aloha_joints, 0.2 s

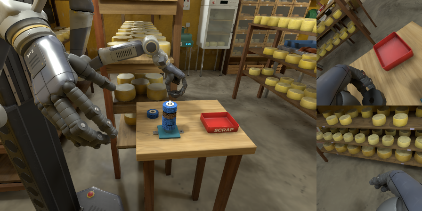R joints 1 2 -12 139 -16 -100 84, 408 -174 333, 50 47 -73, 46 -85 -24, 96, tips 15 -12 123, 21 106 124, 4 106 125, -13 107 122, -28 104 102. L joints 41 -6 -17 109 -6 -67 6, 405 343 138, -1 -1 -100, -86 -50 1, 35, tips 14 -21 124, 25 -72 126, 5 -69 125, -10 -42 56, -22 -41 51. Torso joints 794. Base. Camera 573 -403 485, -28 83 -48, 95 33 2
[0.716, -0.106, -0.301, 1.905, -0.097, -1.170, 0.109, 0.36, 0.014, -0.021, 0.124, 0.025, -0.072, 0.126, 0.005, -0.069, 0.125, -0.010, -0.042, 0.056, -0.022, -0.041, 0.051, 0.014, 0.038, -0.215, 2.431, -0.272, -1.739, 1.459, 1.00, 0.015, -0.012, 0.123, 0.021, 0.106, 0.124, 0.004, 0.106, 0.125, -0.013, 0.107, 0.122, -0.028, 0.104, 0.102, 0.794, 0.000, 0.000, 0.000]

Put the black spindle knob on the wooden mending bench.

[0.757, -0.106, -0.229, 1.761, -0.016, -1.014, -0.009, 0.21, 0.021, -0.064, 0.106, 0.021, -0.046, 0.118, 0.005, -0.049, 0.116, -0.011, -0.042, 0.056, -0.022, -0.042, 0.051, 0.013, 0.038, -0.216, 2.431, -0.273, -1.739, 1.460, 1.00, 0.015, -0.012, 0.123, 0.021, 0.106, 0.124, 0.004, 0.106, 0.125, -0.013, 0.107, 0.122, -0.028, 0.104, 0.102, 0.794, 0.000, 0.000, 0.000]
